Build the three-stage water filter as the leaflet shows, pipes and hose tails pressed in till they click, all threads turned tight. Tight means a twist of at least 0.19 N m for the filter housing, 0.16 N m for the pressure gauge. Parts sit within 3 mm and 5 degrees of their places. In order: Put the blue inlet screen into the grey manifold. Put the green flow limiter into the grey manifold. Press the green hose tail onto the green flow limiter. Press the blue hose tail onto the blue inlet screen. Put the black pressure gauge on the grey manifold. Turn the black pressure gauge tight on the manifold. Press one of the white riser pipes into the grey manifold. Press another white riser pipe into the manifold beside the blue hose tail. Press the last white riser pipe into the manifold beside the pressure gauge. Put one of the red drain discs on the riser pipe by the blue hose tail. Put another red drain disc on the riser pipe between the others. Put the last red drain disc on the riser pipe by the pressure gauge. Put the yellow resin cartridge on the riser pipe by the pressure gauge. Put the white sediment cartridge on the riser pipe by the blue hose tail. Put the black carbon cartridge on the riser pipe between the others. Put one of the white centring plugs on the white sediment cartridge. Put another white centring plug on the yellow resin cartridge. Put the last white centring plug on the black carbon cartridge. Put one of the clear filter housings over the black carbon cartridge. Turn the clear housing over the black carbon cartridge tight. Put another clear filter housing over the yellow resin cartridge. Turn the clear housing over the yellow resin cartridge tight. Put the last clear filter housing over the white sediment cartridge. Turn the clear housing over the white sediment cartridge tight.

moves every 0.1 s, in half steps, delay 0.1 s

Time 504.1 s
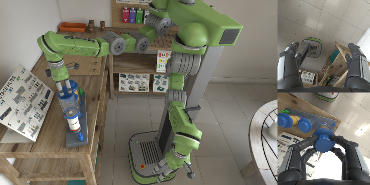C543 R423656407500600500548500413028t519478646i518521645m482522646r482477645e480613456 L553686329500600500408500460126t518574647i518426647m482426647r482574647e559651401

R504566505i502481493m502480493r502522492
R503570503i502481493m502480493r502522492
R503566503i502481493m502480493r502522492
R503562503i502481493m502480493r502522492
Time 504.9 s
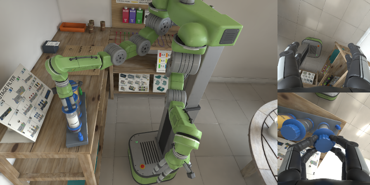C543 R423680408500600500549500413028t519478646i518521645m482522646r482477645e481627458 L553686329500600500408500460126t518574647i518426647m482426647r482574647e559651401

R503512503i502481493m502480493r502522492
R503510503i502481493m502480493r502522492
R501506504i502481493m502480493r502522492
R501504504t499513495i502481493m502480493r502522492
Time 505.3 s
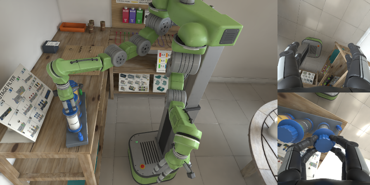C543 R423684408500600500549500413028t519478646i518521645m482522646r482477645e481630458 L553686329500600500408500460126t518574647i518426647m482426647r482574647e559651401

Ri502481493m502480493r502522492
Ri502481493m502480493r502522492
Ri502481494m502480493r502522492
Ri502481494m502480493r502522492
R503502503500502500500t500515494i502478491m502476491r502525490
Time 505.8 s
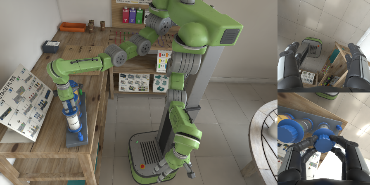C543 R423684408500600500549500413028t518478646i518522646m482523646r482477645e481630458 L553686329500600500408500460126t518574647i518426647m482426647r482574647e559651401

R503502503500520500500t500522490i502468484m502466484r502534483
R503502503500544500500t500523490i502467484m502465483r502535482
R503500503500570500500i502467484m502464483r502535482
R504498505500590500500i502467484m502465483r502535482e499494498
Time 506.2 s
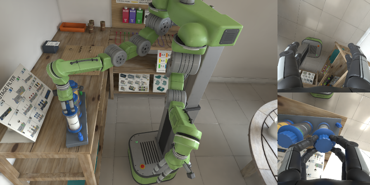C543 R423684407500600500527500404026t519479645i518521645m482522646r482478645e481629458 L552686329500600500408500460126t518574647i518426647m482426647r482574647e559651401

R504498505500596500500i502467484m502465483r502535482
R504498505500598500500t499522490i502467484m502465483r502535482
R504498505500600500500i502467484m502465483r502535482
R504496505500598500500i502467484m502465483r502535482
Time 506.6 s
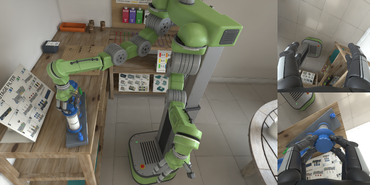C543 R423684407500600500456499410026t519479645i518521645m482522646r482478645e482628458 L553686329500600500408500460126t518574647i518426647m482426647r482574647e559651401

R504496505500598500500i502467484m502465483r502535482
R503496503500598500500i502467484m502465483r502535482e497484497
R504496505500598500500i502467484m502465483r502535482e494494496
R504496505500598500500i502467484m502465483r502535482
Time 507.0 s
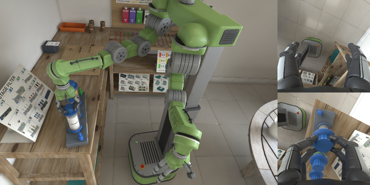C543 R423685407500600500407500464026t519479645i518521645m482522646r482478645e482624458 L552686329500600500408500460126t518574647i518426647m482426647r482574647e559651401

R504496505500600500500i502467484m502465483r502535482e495498497 Le499498498
R504494505500598500500i502467484m502465483r502535482
R504494505500598500500i502467484m502465483r502535482e495502497
R504494505500598500500i502467484m502465483r502535482
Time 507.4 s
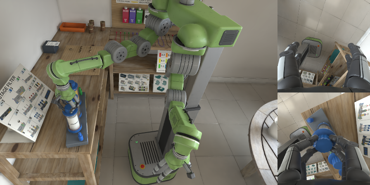C543 R423685407500600500407500537026t519479645i518521645m482522646r482478645e482624458 L552686329500600500408500460126t518574647i518426647m482426647r482574647e559651401

R504494505498598501500i502467484m502465483r502535482e497496499
R504494505498598501500i502467484m502465483r502535482e497500499
R504494505500582500500i502467484m502465483r502535482
R504494505500562500500i502467484m502465483r502535482
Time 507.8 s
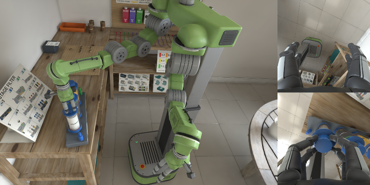C543 R422685407500600500461500592026t519479645i518521645m482522646r482478645e482624458 L552686329500600500408500460126t518574647i518426647m482426647r482574647e559651401

R504494505500536500500i502467484m502465483r502535482
Ri502467484m502465483r502535482
Ri502467484m502465483r502535482
Ri502467484m502465483r502535482
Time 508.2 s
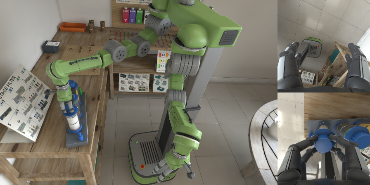C543 R422685407500600501477500597027t519479645i518521645m482522646r482478645e482622458 L552686329500600500408500460126t518574647i518426647m482426647r482574647e559651401

Rt499518493i502473488m502471488r502529487
Rt500507498i501489497m501488497r501512497
Rt500499500i500500501m500500501r500500501
Rt500499500i500501500m500501500r500499500
R503496503t500499499i500501499m500501499r500499499
Rt500499499i500502499m500502499r500499499
Rr500499499
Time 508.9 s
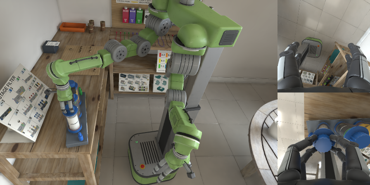C543 R422684407500600500476500597032t519476646i518523646m482524646r482475646e481622458 L553686329500600500408500460126t518574647i518426647m482426647r482574647e559651401

Rt500499500i500502500m500502500
R503498503500498500500t500498500i500502500m500502500r500498500
R503498503500478500500
R503498503498452501500i500502500m500503500
